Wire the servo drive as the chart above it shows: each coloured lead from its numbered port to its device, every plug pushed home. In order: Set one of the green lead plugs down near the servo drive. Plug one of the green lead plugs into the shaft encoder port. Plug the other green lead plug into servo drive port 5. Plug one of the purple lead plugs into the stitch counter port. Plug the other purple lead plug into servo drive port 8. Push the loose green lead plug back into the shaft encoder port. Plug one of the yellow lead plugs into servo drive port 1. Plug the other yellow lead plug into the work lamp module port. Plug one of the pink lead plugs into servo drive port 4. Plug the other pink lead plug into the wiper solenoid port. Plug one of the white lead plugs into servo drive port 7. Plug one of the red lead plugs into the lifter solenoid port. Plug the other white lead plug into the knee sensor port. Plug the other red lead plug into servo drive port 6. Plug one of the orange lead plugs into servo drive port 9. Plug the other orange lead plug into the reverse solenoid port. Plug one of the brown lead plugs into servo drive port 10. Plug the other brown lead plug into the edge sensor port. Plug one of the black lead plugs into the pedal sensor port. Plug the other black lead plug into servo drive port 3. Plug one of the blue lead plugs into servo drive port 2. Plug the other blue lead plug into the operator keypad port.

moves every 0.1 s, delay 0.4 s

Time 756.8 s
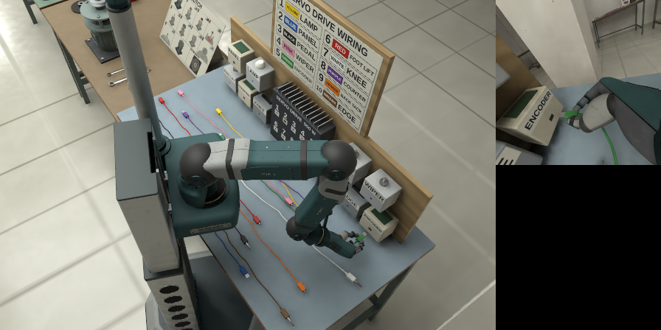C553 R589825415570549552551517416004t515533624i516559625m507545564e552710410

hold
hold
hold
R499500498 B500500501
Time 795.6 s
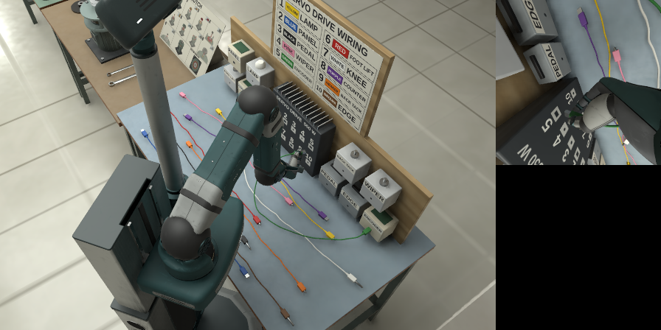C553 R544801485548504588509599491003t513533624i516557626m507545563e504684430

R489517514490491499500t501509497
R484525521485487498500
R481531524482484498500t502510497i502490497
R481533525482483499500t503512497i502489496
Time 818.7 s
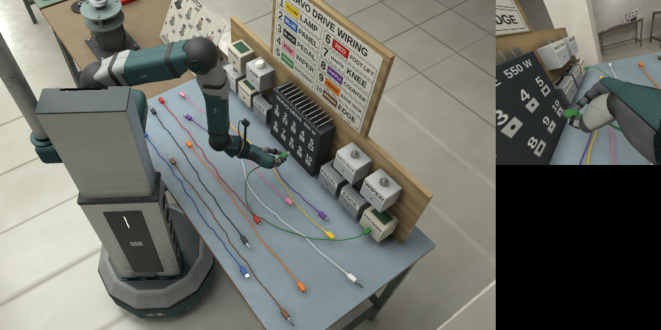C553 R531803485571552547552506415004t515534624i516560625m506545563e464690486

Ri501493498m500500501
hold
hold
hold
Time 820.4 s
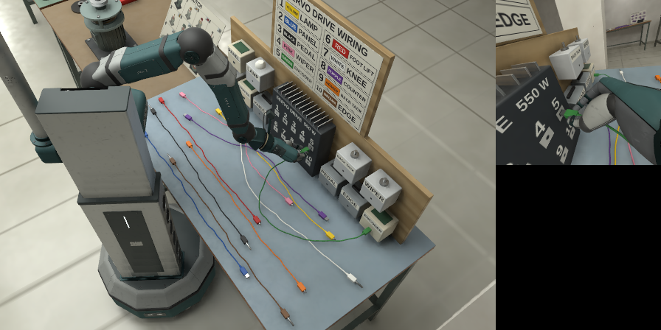C553 R547800489564559549557507418004t515533624i516560626m506545563e463688489

Rt502511496i501489496
Rt502513496i502487496m500500499
Rt502514496i502485495
Rt503518494i503482493
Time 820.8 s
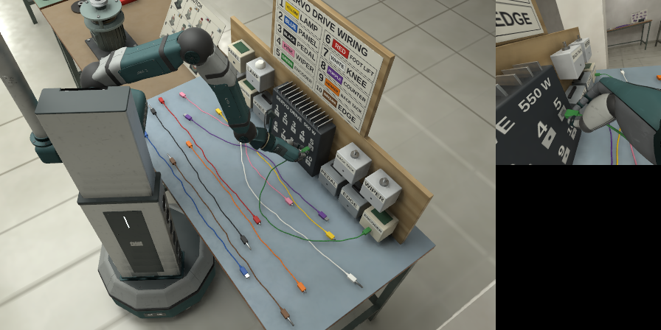C553 R547800489564559550557507418004t515534624i516560625m506545563e463688489

Rt504526489i505474488
Rt504527488i505473487
Rt504528488i505472487
R501500501i505472487
R502500503
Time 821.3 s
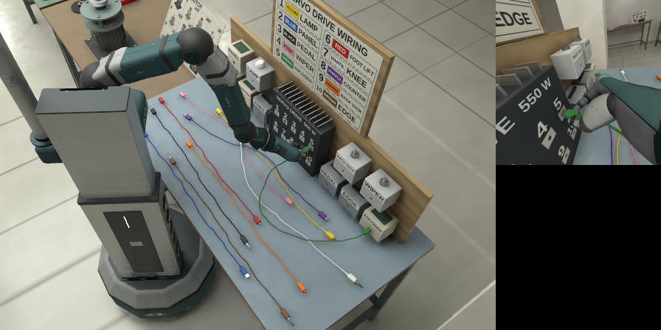C553 R547800489564559550557507418003t515535624i516559625m506545562e463688489

R504500504500499500500
R506500505
R506500505
R506500505500499500500
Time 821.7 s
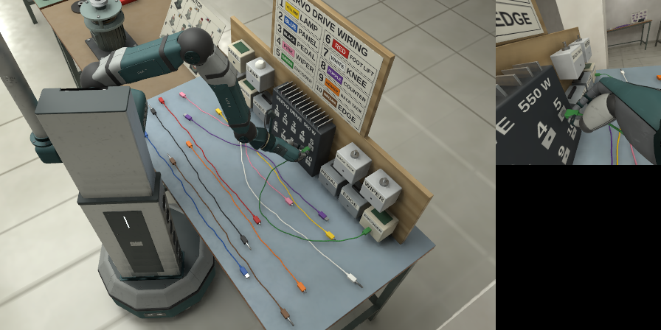C553 R547800489564559550557507418002t515535624i516560625m506545562e463688489

R508500506
R509501507500499500500t506527489
R509501507
R509500507t505527488
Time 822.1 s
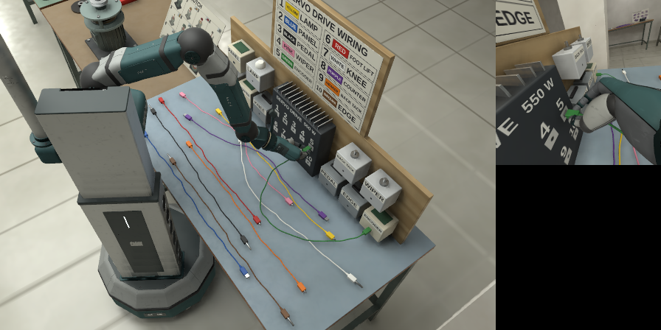C553 R549800490563559550558507419002t513535623i516560625m506545562e463688490

R510500508500499499500
R510500508
hold
R509501506
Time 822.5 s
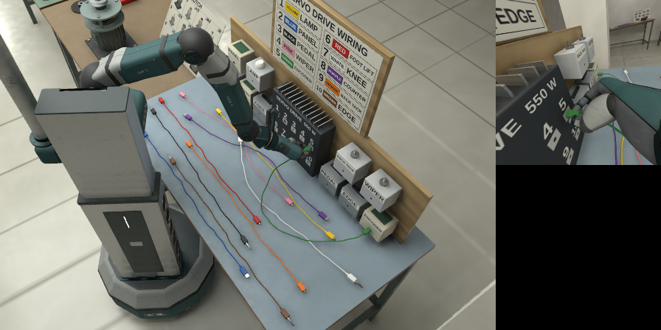C553 R550800491563559551558507419002t513535623i516560625m506545562e464689490

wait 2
R504501503t504514496i503485495
R500500500500500499500t500499500i500499500
R500500500t500498500i500502500
R499499500500500500500t499496500i499504500
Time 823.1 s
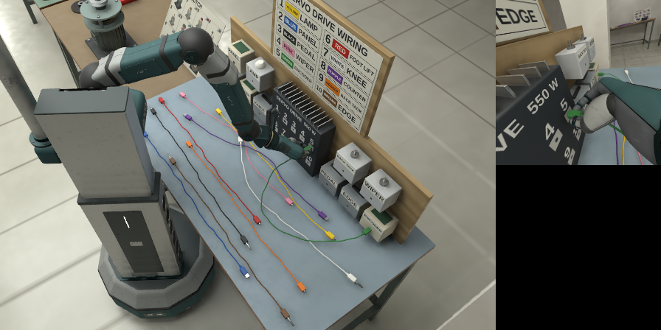C553 R550799491563559551558507419002t511536623i516560625m506545562e464689490

R492495495500501500500t501493500i500506499m500500502
R485489488500502500500t503493500i500506499m500497504
R479485484498502500500t504496501i500503500m500500505
R476482482494500501500t503498501m500500506
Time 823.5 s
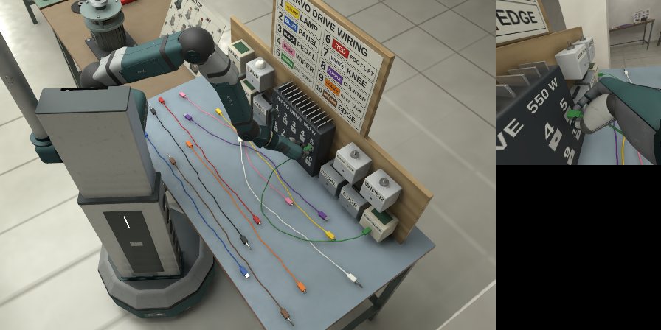C553 R550799491563559550558507419006t511533623i515563626m506545562e463688490

R475481481485495502500m500500506
R478483480476490504500i500499500m500500502
R495491474469486506500m500500502
R514499469465484507500m500500502
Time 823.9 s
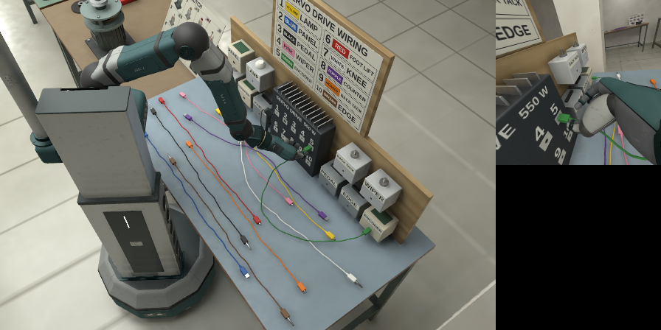C553 R540792483563563545557502418015t514526624i515568625m506544569e459680487

R524504466465483507500
R526505467465483508500m500500502
R523505469465482508500m500500502
R521507471465481508500
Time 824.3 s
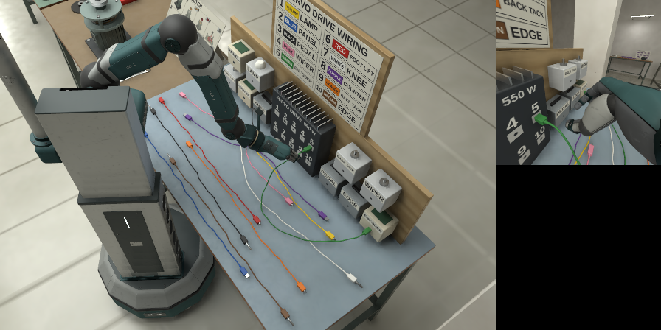C553 R538790472552582526571476434014t515526624i515568625m506543572e454675483

R518513477465481509500
R514518483466480509500
R509522490466479508500
R505525495466479508500
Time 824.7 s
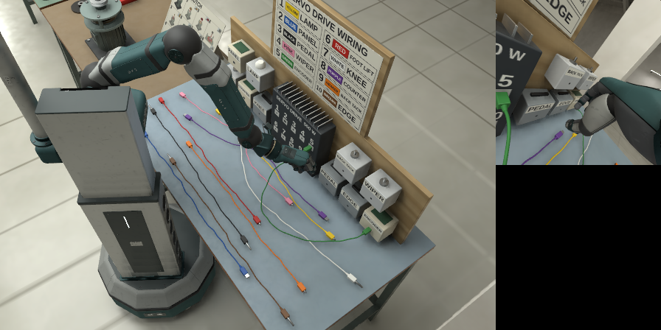C553 R549794456537592487590461479014t515526624i515568625m506543574e457681479

R504530499467479508500
R505533500467479508500
R510536500470481507500
R515536501475484505500
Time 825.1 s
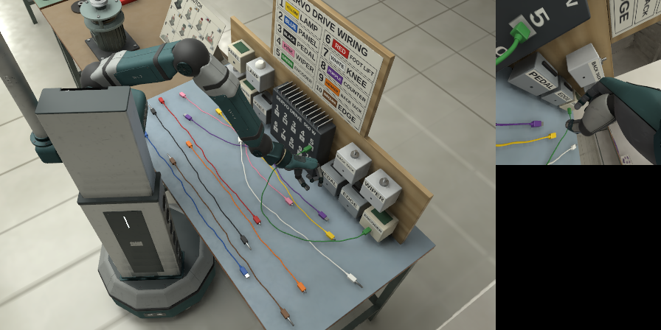C553 R553802451534583456594472520014t515526624i515568625m506543574e462690478

R515530501483489504500
R512521501490493502500
R507510501495497501500
R502503501
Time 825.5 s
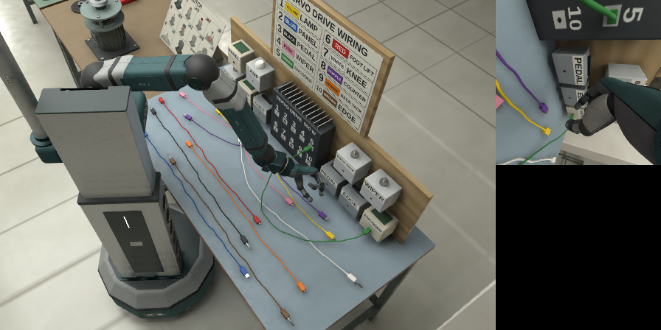C553 R558818450543561433584500554014t515526624i515568625m506543574e468705478

hold
R499500501500500500500
hold
hold
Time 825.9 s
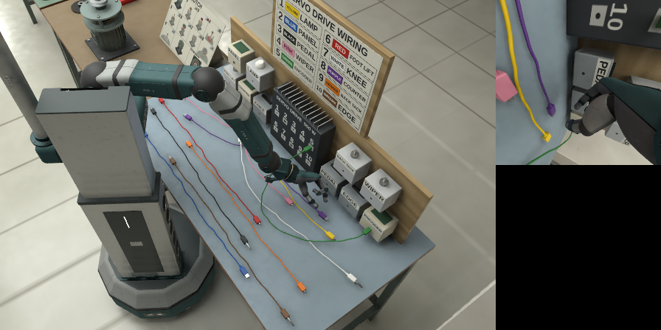C553 R561822450545557431581505558014t515526624i515568625m506543574e470712478

hold
R501503498
R502507497
R503512496
R503514496500501500500
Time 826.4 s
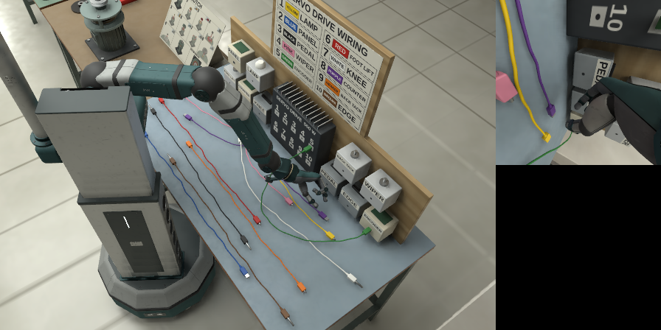C553 R561822450545557431581505558014t515526624i515568625m506543574e470712479

R502516496
R502517497
R502517498
R501515499
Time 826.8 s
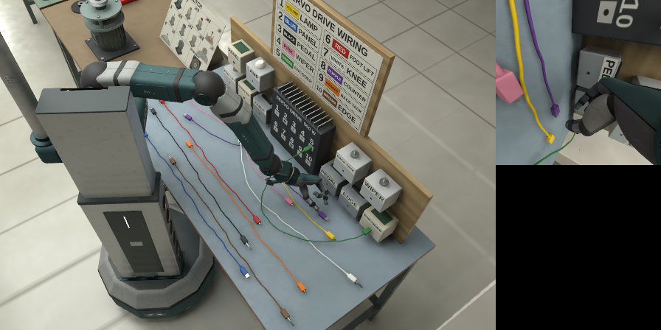C553 R562827448544557431582506557014t515526624i515568625m506543574e470717478

R500511500
R500507500
hold
R500501501
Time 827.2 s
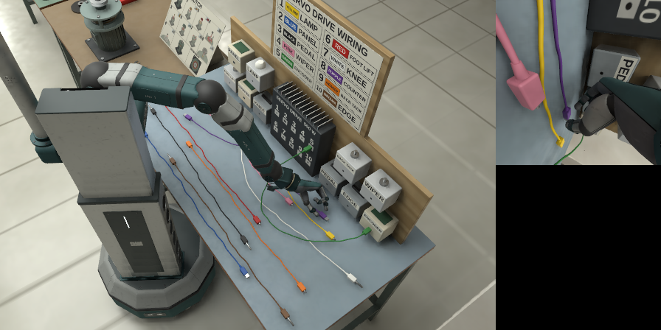C553 R562834447544557431582506557014t515526624i515568625m506543574e470725477

hold
hold
Rt501505500i500495500
hold
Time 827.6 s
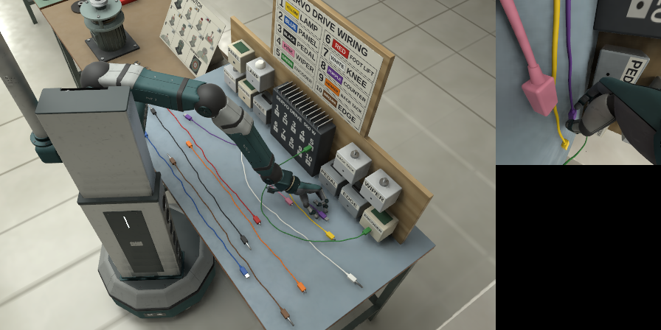C553 R563836447544557431582506557014t515526624i515568625m506543574e470727477

Rt500505500i500495500
Rt500504500i500495500
Rt499504500i500495500
Rt500504500i501494500
Rt501504499i501496499
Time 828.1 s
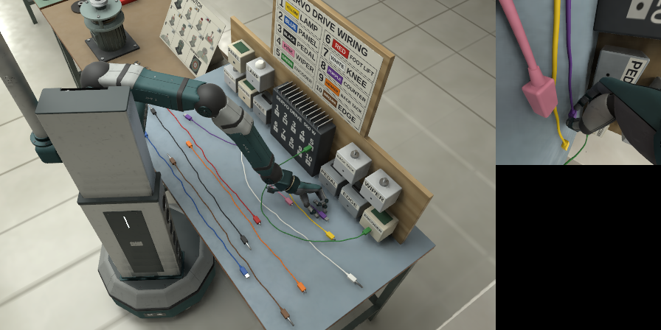C553 R563836447544557431582506557007t515531624i516563626m506543574e470727477

Rt501509497i501490497m500500498
Rt502515495i502485494m500500497
Rt502515495m500500497
Rt502517495i503484494m500500497
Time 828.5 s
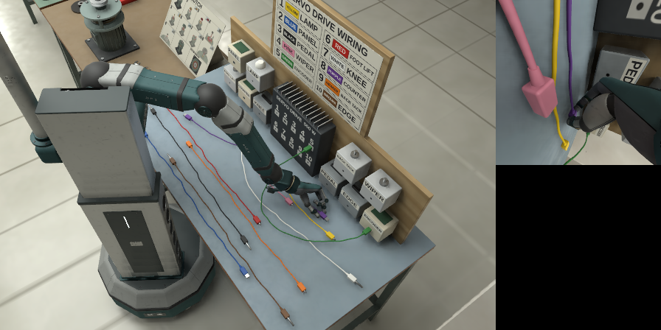C553 R563835447544557431582506557004t515533625i516560626m506543574e470727477

Rm500500497
Rm500500497
Rm500500497
hold
R499499500m500500497
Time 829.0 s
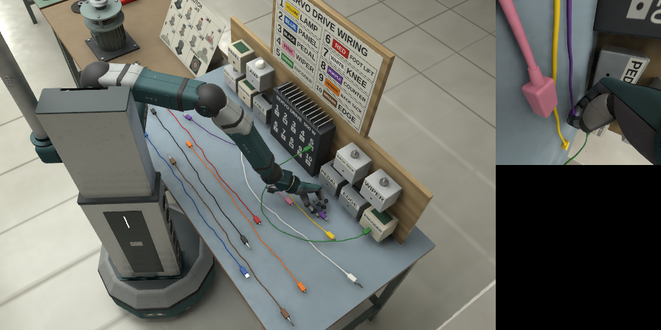C553 R563835447544557431582506557002t515534624i516559626m506543570e470727477

R497489502
R496476503m500500497
R494465503
R491458501
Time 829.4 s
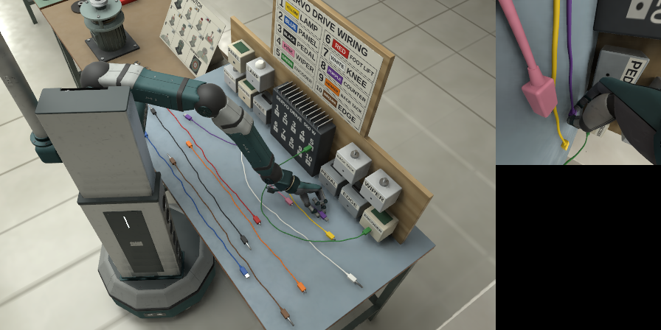C553 R562835447544557431582506557002t515534625i516559626m507544567e470726477

R487449496500501500500m500501499
R480443493500502500500
R464452500
R449467511
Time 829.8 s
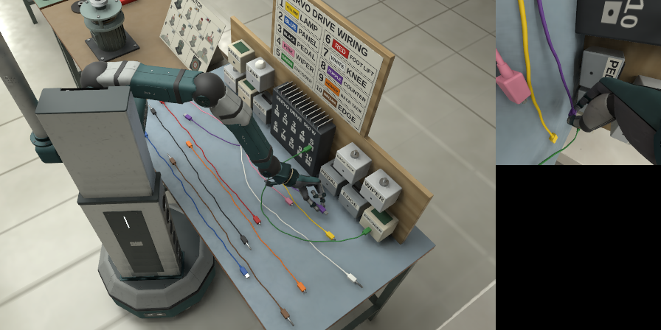C553 R560822449544557431582505557002t515534625i516559626m507544564e469712478

R444482526500498500500
R446491538500496500500
R450494546500494500500
R453493551500492500500
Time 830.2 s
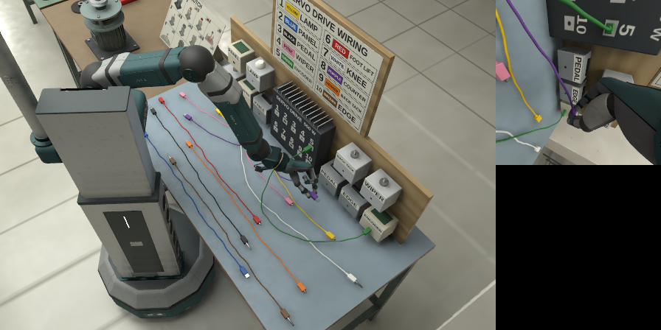C553 R545802450544557431583505556003t515534625i516559626m507545563e462688479

R455493554500490500500
R457494555500489500500
R460496552501489500500
R465498546501490500500
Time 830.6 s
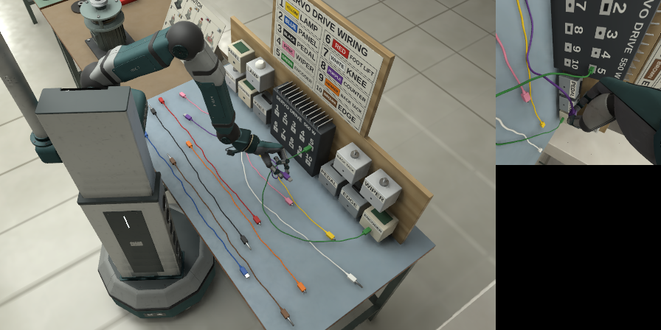C553 R521798473552557436576504565003t515534625i516559626m507545563e457677487

R474500535500491500500
R483500525500494500500
R492500513501497500500
R497500505
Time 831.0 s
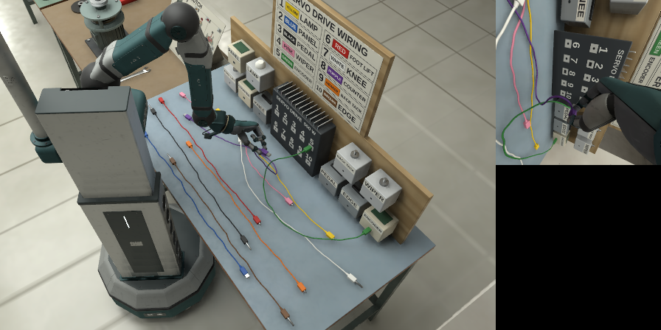C553 R505796494561557445565504576003t515534625i516559626m507545563e454673498

hold
hold
hold
hold
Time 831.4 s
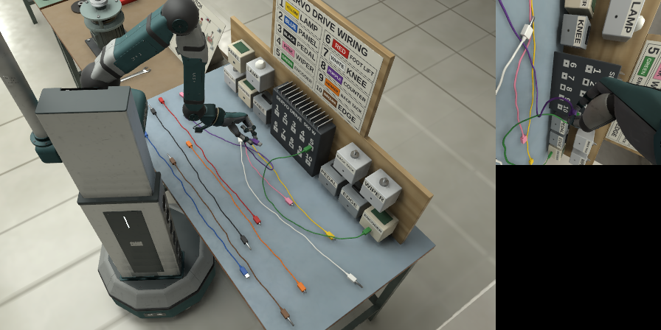C553 R502796499563557448562503578003t515534625i516559626m507545563e454673502

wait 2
B497500504
B490500516
R500500499 B480499533
R500500499 B471499549
B464498559
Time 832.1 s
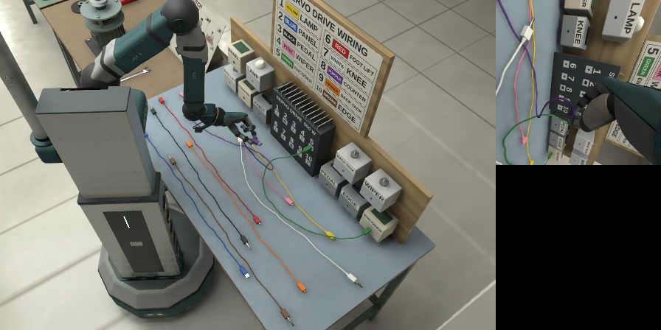C553 R502796499564557448561503579003t515534625i516559626m507545563e454673502

B461498565
R500500501 B461498565
B464498560
B470498550
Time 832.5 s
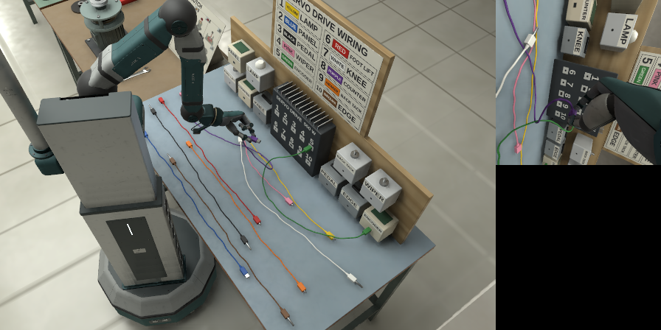C553 R500796503571558459548503588003t515534625i516559626m507545563e452673499

R500500500 B479499535
B489499516
B494500505
R500500501 B489500506
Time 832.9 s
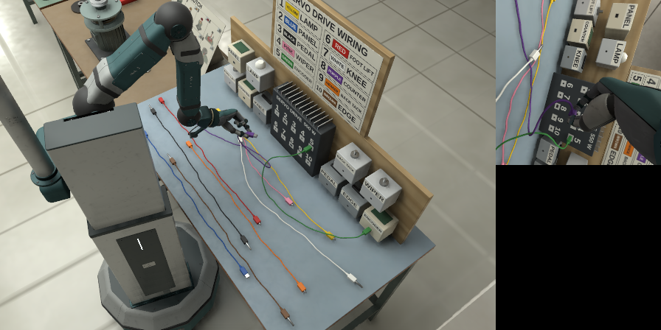C553 R497796507576558471534503594003t515534625i516559626m507545563e450673495

B478499513
R501500497500500500500 B467499519
B458499522
B450499527
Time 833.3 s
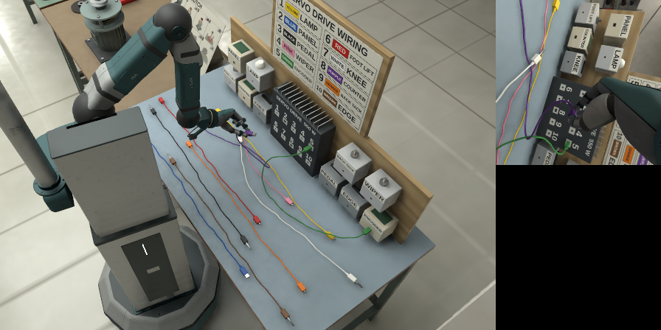C553 R496796507577557473531504595003t515534625i516559626m507545563e450673493

Rt503516494 B443498532
B438498535
R500500500 B435498536
B433498538
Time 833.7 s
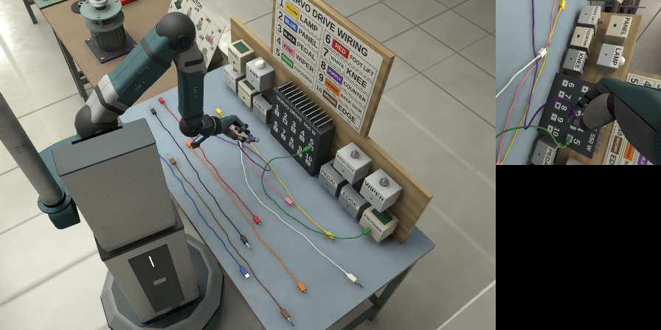C553 R500796496579557479523504597003t515534625i516559626m507545563e454673481

B433497539
B435497538
B439498533
B444498529
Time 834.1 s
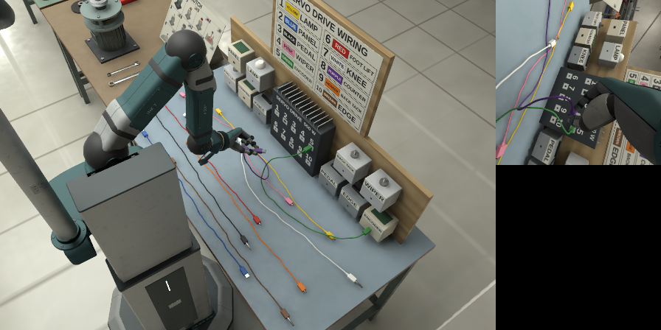C553 R506796484581557488513503599003t516534624i516559626m507545563e463673462

B451498528
B459499523
B469499516
R500500500 B479499511
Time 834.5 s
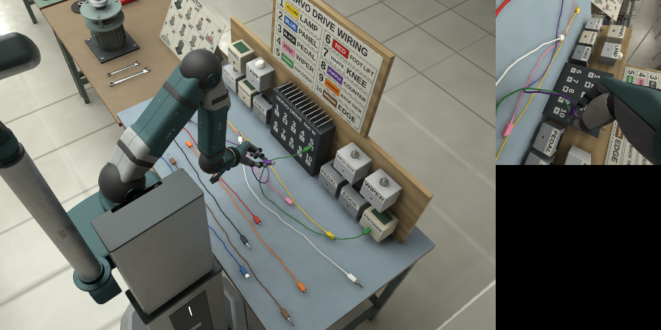C553 R514796470582558497501503600003t516534624i516559626m507545563e473673445

B490500505
hold
hold
hold
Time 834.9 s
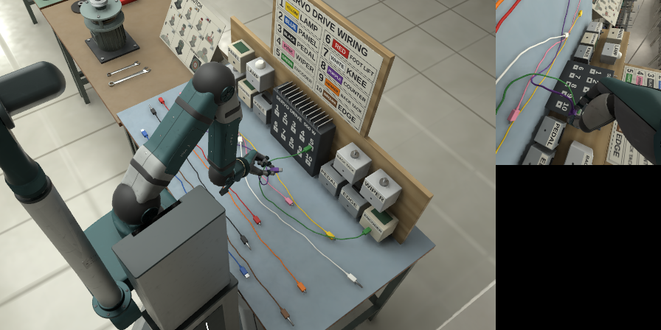C553 R519796464582557501496503600003t516534624i516559626m507545563e479673436

hold
hold
hold
hold
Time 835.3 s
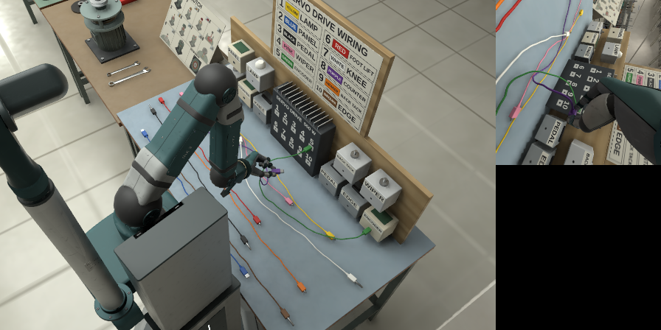C553 R519796464582557501497504600003t516534624i516559626m507545563e480673436

hold
R495502509500497500500
R489505521500494500500
R483509534500491500500
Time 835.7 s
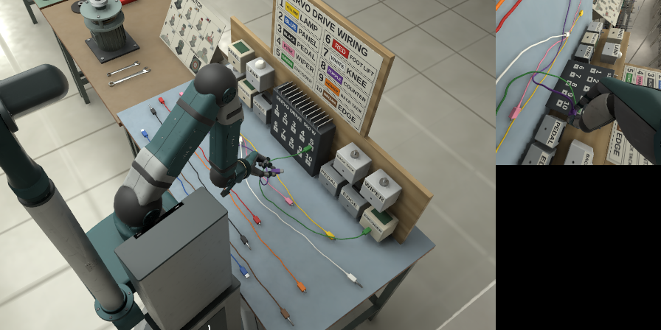C553 R519796465582557501496504600003t516534624i516559626m507545563e480673436

R477512544500489500500
R473514552500487501500
R470515557500487501500
R468515559501487500500
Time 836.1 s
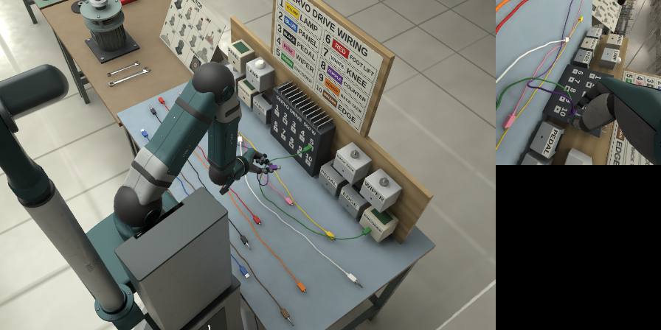C553 R515798473582557507489504599003t516534624i516559626m507545563e477675441

R468515559501487500500
R468515559500488501500
R468514559500489501500
R467514560501489501500
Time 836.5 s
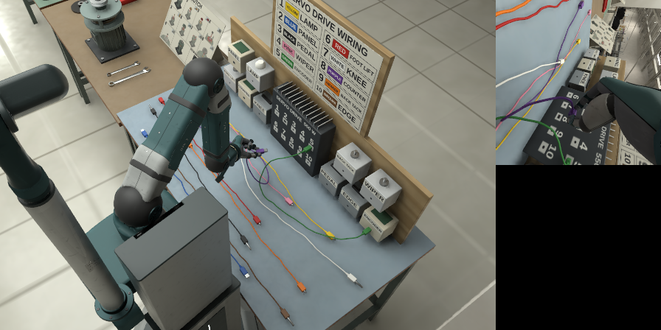C553 R503804497579557522470503595003t516534624i516559626m507545563e469682452

R467515560501490501500
R467515560500491501500
R469515559500491500500
R475515559501493500500
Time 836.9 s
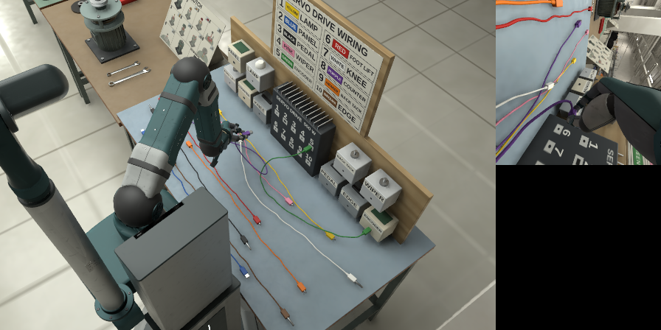C553 R489812526573557536454503589003t516534624i516559626m507545563e460690462

R483516559501495501500
R494515554
R504513546
R508510534500500500500
